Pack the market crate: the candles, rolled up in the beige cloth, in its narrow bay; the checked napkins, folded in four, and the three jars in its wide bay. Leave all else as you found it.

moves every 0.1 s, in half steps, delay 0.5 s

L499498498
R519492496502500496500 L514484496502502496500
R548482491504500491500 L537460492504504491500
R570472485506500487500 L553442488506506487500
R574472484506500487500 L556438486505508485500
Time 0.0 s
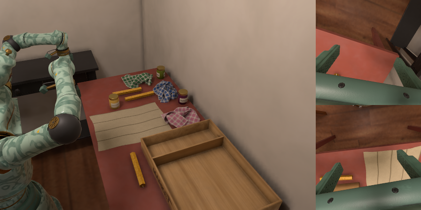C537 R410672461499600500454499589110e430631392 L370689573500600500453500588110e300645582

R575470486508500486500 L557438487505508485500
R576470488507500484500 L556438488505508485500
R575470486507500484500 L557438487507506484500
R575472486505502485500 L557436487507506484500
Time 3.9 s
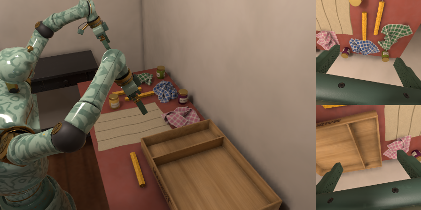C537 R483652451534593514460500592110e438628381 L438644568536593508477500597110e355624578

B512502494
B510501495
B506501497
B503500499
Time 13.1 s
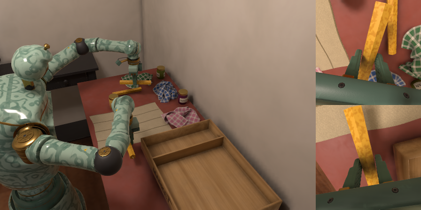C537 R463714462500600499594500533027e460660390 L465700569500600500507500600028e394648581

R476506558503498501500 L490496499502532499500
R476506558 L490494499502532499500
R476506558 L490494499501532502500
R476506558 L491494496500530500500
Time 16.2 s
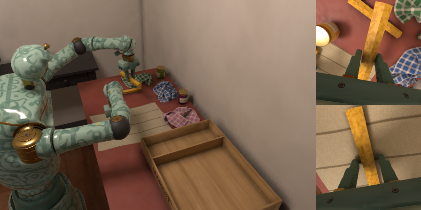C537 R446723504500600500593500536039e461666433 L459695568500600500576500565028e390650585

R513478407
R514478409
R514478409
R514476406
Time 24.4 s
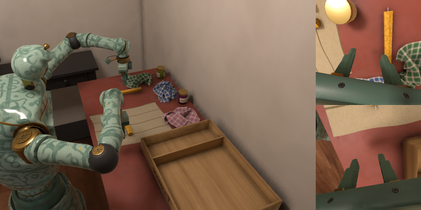C537 R454703456500600500593500536039e457654384 L452698569500600500493500600050e382644588

L497512511
L498500501502500499500
hold
L499504498
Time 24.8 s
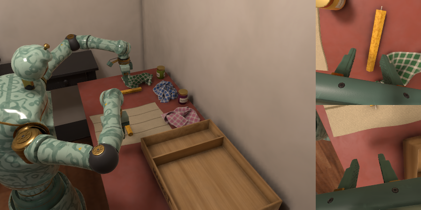C537 R454704456500600500593500536039e457654384 L451707579500600499470501596050e380648591

L497532499500502500500
L495560499500504500500
L496560500
L497544499
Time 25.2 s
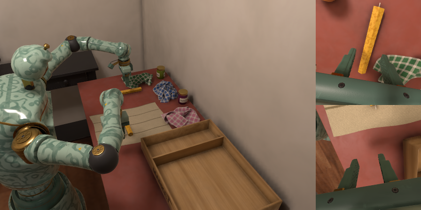C537 R454703456500600500593500536039e457654384 L451710582500600500464500593050e379650592

L499534498e503510501
L499530498
L500518500
hold
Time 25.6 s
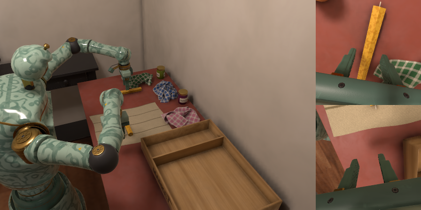C537 R454704456500600500593500536039e457654384 L450718582500600500466500594050e379653593

hold
hold
L500500500500500500496
hold
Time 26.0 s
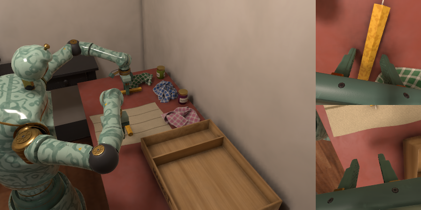C537 R454704456500600500593500536039e457655384 L450726582500600500466500594050e380656593

L499498498500500500496
L499498498500500500496
L499498498500500500496
L498498501500500500496
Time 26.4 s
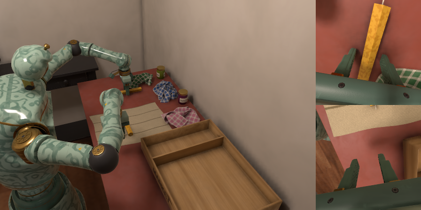C537 R454703456500600500593500536039e457655384 L450726582500600500466500594050e380657593

L498498501500500500496
L500498500500500500496
L499500498500500500496
L499500498500500500496
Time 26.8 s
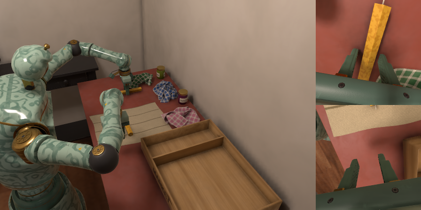C537 R454703456500600500593500536039e457655384 L450726582500600500466500594040e380657593

L498498501500500500496
L498498501500500500496
hold
L499498498500500500496
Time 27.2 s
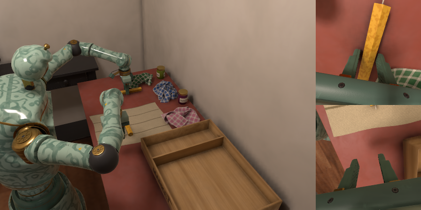C537 R454703456500600500593500536039e457655384 L450726582500600500466500594032e380657593

hold
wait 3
L500474500
L500452500
L499438498
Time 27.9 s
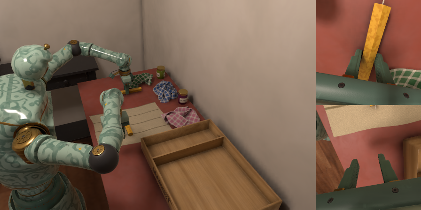C537 R454703456500600500593500536039e457655384 L450726582499600500466500594028e380657593

L498440497500502500500
L501448490500512500500
L505454481500522500500
L505458474500528500500
L506460471500528500500
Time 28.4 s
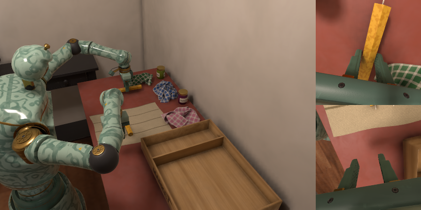C537 R454703456500600500593500536039e457655384 L450720582500600500466500594028e380655593

L505460474500528500500
L505460474500528500500
L505460474500530500500
L506462471500530500500
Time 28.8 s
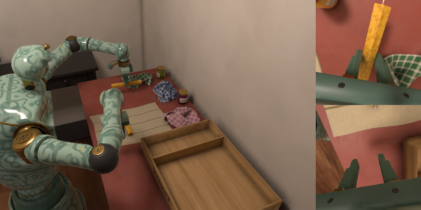C537 R454704456500600500593500536039e457655384 L451708579500600500479500598028e380649592

L505474460500532500500
L506490450502534499500
L506498443500536500500
L504500444500536500500
